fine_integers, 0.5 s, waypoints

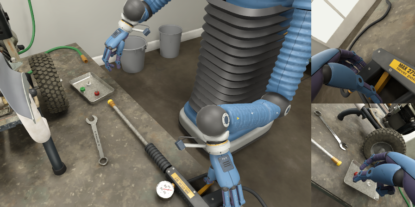R 656 -135 154, 0 -2 -100, 100 5 0, 14, tips 24 51 142, 23 92 142, 1 67 144, -8 29 61. L 632 489 29, 0 0 -100, -14 -99 0, 80, tips 15 6 142, 23 -89 142, 6 -90 142, -10 -90 137. Camera 945 675 676, -38 -64 -67, -86 51 -1
65579,-13458,15443,21558,22690,-254,1365,2449,5091,14241,2333,9180,14213,79,6732,14410,-825,2903,6095,63227,48926,2868,31328,-2196,-13,8047,1487,601,14153,2301,-8930,14246,613,-8961,14167,-1035,-8977,13741

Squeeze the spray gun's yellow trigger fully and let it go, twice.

65614,-13415,15418,21538,22803,-117,1365,2459,5091,14238,2338,9175,14216,97,6811,14407,-823,2908,6090,62742,48923,7687,31326,-2193,-14,8027,1500,597,14151,2281,-8954,14158,615,-9012,14158,-1022,-9000,13736
